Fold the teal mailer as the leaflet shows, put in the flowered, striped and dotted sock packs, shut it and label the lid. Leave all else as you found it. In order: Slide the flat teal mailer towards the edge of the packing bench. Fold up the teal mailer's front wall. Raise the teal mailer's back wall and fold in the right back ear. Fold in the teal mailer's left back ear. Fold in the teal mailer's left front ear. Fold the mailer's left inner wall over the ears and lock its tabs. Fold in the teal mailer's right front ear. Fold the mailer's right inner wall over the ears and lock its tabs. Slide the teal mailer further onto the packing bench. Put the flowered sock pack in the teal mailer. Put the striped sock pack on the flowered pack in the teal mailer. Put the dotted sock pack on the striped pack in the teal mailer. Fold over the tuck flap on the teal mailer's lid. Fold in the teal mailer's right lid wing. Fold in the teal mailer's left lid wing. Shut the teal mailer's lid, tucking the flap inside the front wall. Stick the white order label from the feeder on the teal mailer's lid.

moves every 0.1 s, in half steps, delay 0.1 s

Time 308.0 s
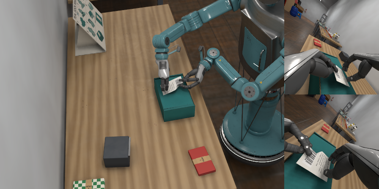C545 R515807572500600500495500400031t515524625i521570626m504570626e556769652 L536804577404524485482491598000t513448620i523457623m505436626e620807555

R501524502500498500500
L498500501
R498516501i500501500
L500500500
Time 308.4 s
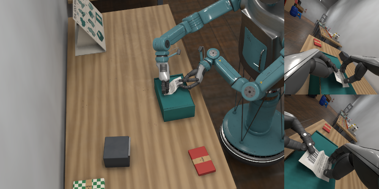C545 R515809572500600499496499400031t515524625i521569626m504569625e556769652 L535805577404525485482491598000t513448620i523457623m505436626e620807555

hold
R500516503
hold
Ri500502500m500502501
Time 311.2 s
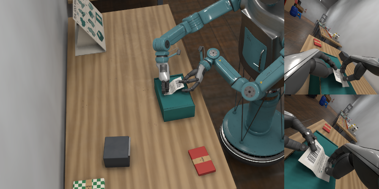C545 R515810572500600499496499400019t516531623i521564624m504567624e556770652 L536805577404524485482491598006t511446619i523448625m506402626e620807556

Li505490503
Ri500505501
Rt499495501 Li505490502
Li505491501
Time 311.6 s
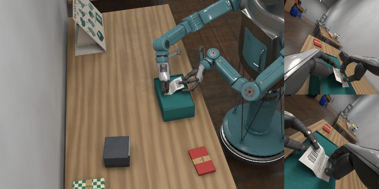C545 R515810572500600499496499400023t516529623i521565625m504567624e556770652 L536805577404524485482491598011t512447620i528438628m506402626e620807555

Li502492501
R500516503 Li501491501
R500518503 Li500492500
R500520503 L500502500i500493500
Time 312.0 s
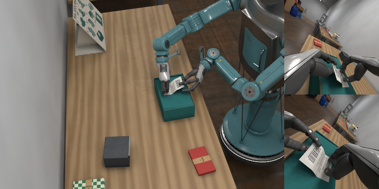C545 R515810572500600499496499400023t515528623i521565625m504567624e556770652 L536805577404524485482491598017t513447620i530428629m506402626e620807555

L500504500i501492500
R500522503 L501504502i502491500
L503502500i502492499
L503502500
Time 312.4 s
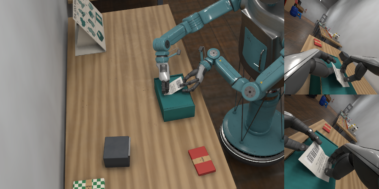C545 R515810572500600499496499400023t515528623i521565624m504567624e556770652 L536805577404524485482491598022t512447620i532417628m506402626e621807555

L506502501
L507504502
L510502503e509508505
L510500503e515512509
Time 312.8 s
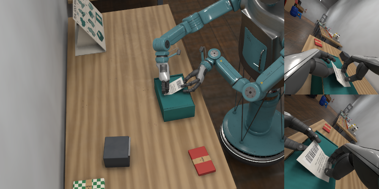C545 R515810572500600499496499400023t516528623i521565624m504567624e556770652 L537806577404525485482491598024t512448620i532415628m506402626e622808556

L512500503e517512509
L518500503
R498522504 L525498506500500500500
L528500506i496497500m499500500e522516505
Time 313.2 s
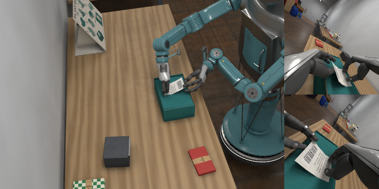C545 R515810571500600499496499400024t515528623i521566625m504568624e556770652 L541806578404525485482490598024t512448620i532415628m506402626e625810556

L531500506i496496499m498499500e533522512
L538500506i496495499m498499499e541524516
L539500504i496495499e544522516
L525500503i496497499e529514510
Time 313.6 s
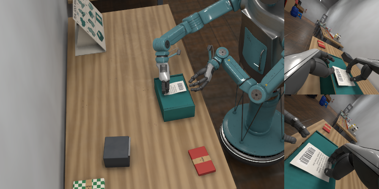C545 R515810571500600499496499400024t515528623i521566625m504568624e556770652 L549805579404525485483491598026t512447620i527410627m504402625e633815559

Li495499499
Li495500499
hold
hold
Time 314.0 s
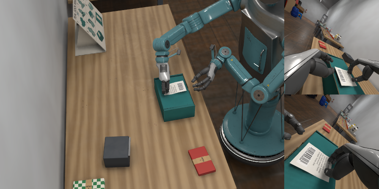C545 R515810571500600499496499400024t515528623i521566625m504568624e556770652 L550805579404525485482491598027t513447620i521409626m504401625e634815560

hold
hold
L496502498
hold
L497502500
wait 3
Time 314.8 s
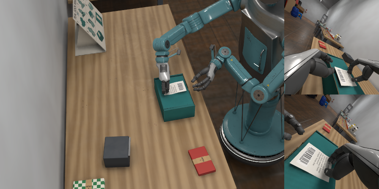C545 R515810571500600499496499400024t515528623i521566625m504568624e556770652 L550805579404525485482491598027t513447620i521409626m504401625e634815560

R498520504t500496501i500504501m500502501 L499522506500494500500e494498505
Rt500495501i500505501m500504501 L500544513500488500500e484494512
R498518504t500493501i500507501m500505501 L495556517500484500500e474488516
L490558516502484499500e468482521
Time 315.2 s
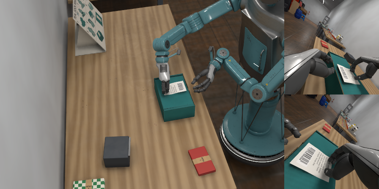C545 R515810572500600499496499400025t516528623i521566625m504569624e556770652 L550813581405524478475491596027t513447620i521409626m504401625e631814562

R498516504t500492501i500508501m500505501 L477546510502486499500e469482525
R502516503t499491501i500509501m500505501 L471532505500488500500e485490535
R515516506t499491502i500509501m500506502 L476518502e498498532
R529516508t499491502i500509501 L489508499
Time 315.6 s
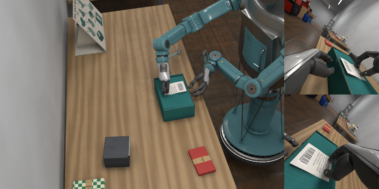C545 R516810572500600499496499400034t515523624i521572625m504572625e556771653 L545820582408524470467491594027t513447620i521409626m504401625e627812568

R539516510 L496502498
R540516509t502494501m500503501e501520533
R539516510i500497500m500502501
R542516510t506497501i500496500
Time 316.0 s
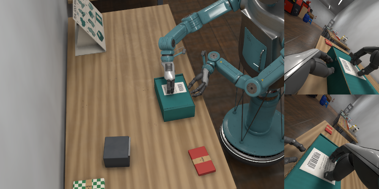C545 R523810573499600500496500400044t512517625i521577626m504575625e555774659 L545820582408524471468490594026t513447620i521409626m504401625e628812568

R542516510t504506500i500498500m500499500
R540514509t503513498i500496499m500496499
R537514509t503518496i500493498m500494498
R536514507t503513497i500494499m500495499
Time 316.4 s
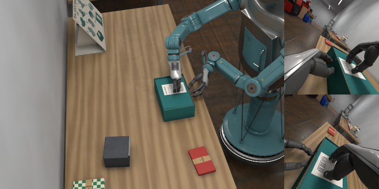C545 R531810575499600500496500400031t514526623i521572625m504572624e556777663 L545820582408524471468490594026t513447620i521409626m504401625e628812568

R533512507t502504499i500498500m500498500
R529510508t500489502i500504501m500503501
R519508508i500506502m501505502
Ri501506502m501505502
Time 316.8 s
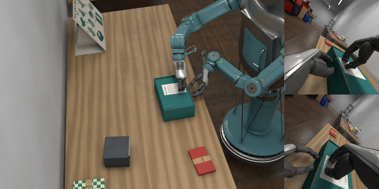C545 R536810576500600499496499400030t515526623i521571625m504571624e556779666 L545820582408524471468490594026t513447620i521409626m504401625e628812568

Rt500493501i501505501m501504502
R503510500i501505501
Rt500499500
R503512500 L503502500t502540504i500512500m500519500
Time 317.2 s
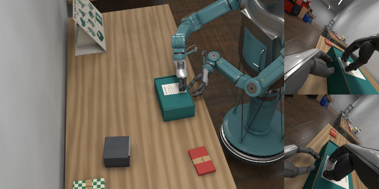C545 R537810576500600499496499400038t515520624i521573626m504573625e556779666 L545820582408524471468490594026t513447620i521409626m504401625e628812568

R504516505502498499500m500503501 L507500499t503555502i500508500m500516500
R502518512i500503500 L519496498496500498500t506555500e503502488
R500518523i500502500 L532488498490500497500t507539497e503502478
R492518529 L540484489485500497500t504513499e513508474
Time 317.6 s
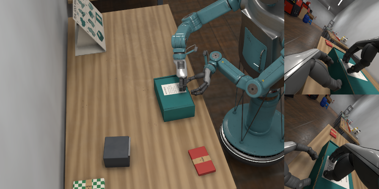C545 R537810577499600498497498400039t515522624i521576626m504575625e556779667 L548819582408524470467492594065t516497623i521417626m504417625e628812567

R485518530i500498500 L542478479482500497500t499491502e530516476
R475518520t500498501i500497500m499496501 L538476470479500496500t496484503e537520476
R463518509m499495501 L530474461479498496500e534518473
R454518503i500497500m499495501 L524474456480498498500e533514471
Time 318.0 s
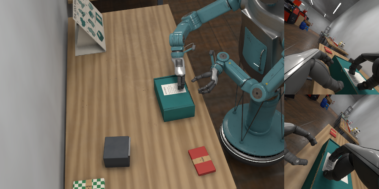C545 R534810580500600498498498400039t516521624i521575626m505576625e556779670 L557814577408523467468506594061t516493624i521417626m504417625e633815562

R449518500i500498499m499497501 L519472454480500498500e535512470
R449518497t497500500 L518474455482500497500e535510470
R449516497t496500500i499500499m499501501 L516476456482500497500e533510474
R449516497t495500500i500501500m499503501 L514478460483500498500e534508478
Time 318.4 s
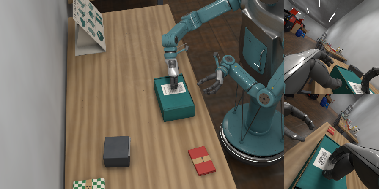C545 R525810579500600499497499400035t518520625i521572625m504569625e555776666 L562808568409520464468519593057t515489624i521417626m504417625e641818556

R452516497t494500500m499504502 L514478463483498498500e535508483
R456516496m499505502 L512482467486498498500e535508490
R459516497t494500500m499506502 L510486471488500497500e535508493
R469516499m500507502 L507488479492500499500e527506496
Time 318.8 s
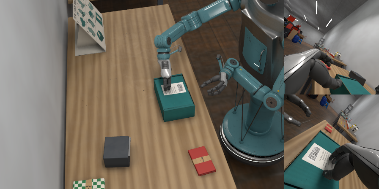C545 R517810577500600499497499400035t517520625i521573625m504569625e555772660 L565804560409518462468530590057t515489624i521417626m504417625e648819552

R481518502t494500500m500507502 L503494488
Rm500507502
Rm500507502 L497502500
Rt495500499m499507502
R495510507502502499500t496497499i500502500m499510502
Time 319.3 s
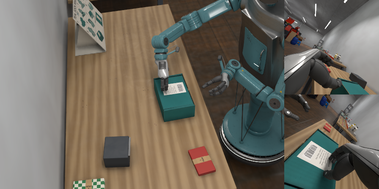C545 R514810577500600499497499400037t515521625i521573625m504571625e555770657 L566802558409517461468532589057t515489624i521417626m504417625e651820551

R500472516502514499500t496491499i500508500m499517501
R509430531500528500500t500489500i500512500m499520501
R530418560500534500500t503493500i500508500m500508499
R548440592500534500500t504497500m501498499
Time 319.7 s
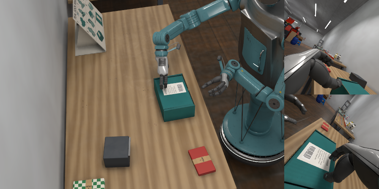C545 R515801581500600500484500401058t511512624i522582625m503589626e552770668 L566803558409517461468532589057t515489624i521417626m504417625e651820551

R553462606500532500500m501494499 L500502500499500498500
R552468604502532499500m500495500e511500614
R548472592500528497500 L500500500
R539478578500524497500m500499500
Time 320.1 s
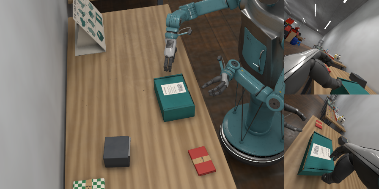C545 R526792602499600500461499408058t515511624i522583625m504584625e554771691 L566803558409517461468533589057t515489624i521417626m504417625e651820551

R523488548502514499500
R509496518502506499500
hold
hold
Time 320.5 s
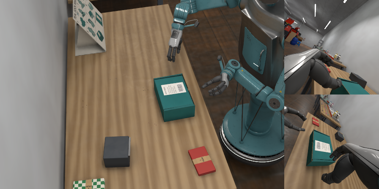C545 R530790611499600500453499412057t515511624i522583625m504583625e556770697 L566803558410517461468533589057t515489624i521417626m504417625e651820551

hold
hold
hold
hold
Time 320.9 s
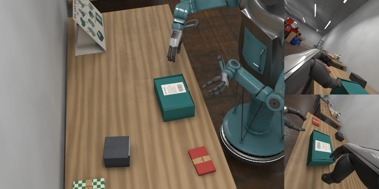C545 R530790611500600500453500412057t515511624i522583625m504583625e556770697 L566803558410517461468533589057t515489624i521417626m504417625e651820551

hold
hold
hold
hold
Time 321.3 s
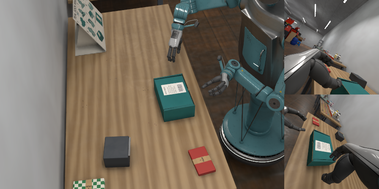C545 R530790611500600500453500412057t515511624i522583625m504583625e556770697 L566803558410517461468533589057t515489624i521417626m504417625e651820551

done
